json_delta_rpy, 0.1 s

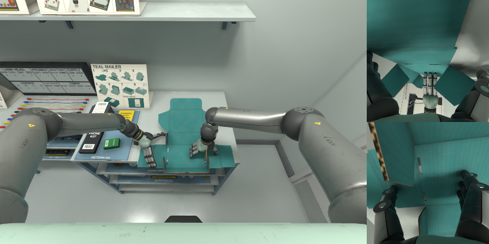R 501 -112 868, 0 1 -100, 2 100 1, 125, tips 0 -72 145, 23 70 147, 0 71 147, -23 71 147. L 523 133 869, -17 -65 -75, 97 -23 -2, 126, tips 0 102 125, 23 -101 129, 0 -100 130, -23 -103 128. Base. Head 0 52. Camera 129 1 1639, 61 0 -79, 0 -100 0

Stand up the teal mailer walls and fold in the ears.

{"right": {"grip": 0.96, "index": {"index_x": 0.0, "index_y": -0.6, "index_z": -1.0}}, "left": {"position": {"x": 2.7, "y": -8.0, "z": -1.0}, "rotation": {"roll": -0.1, "pitch": 0.7, "yaw": -0.8}}}
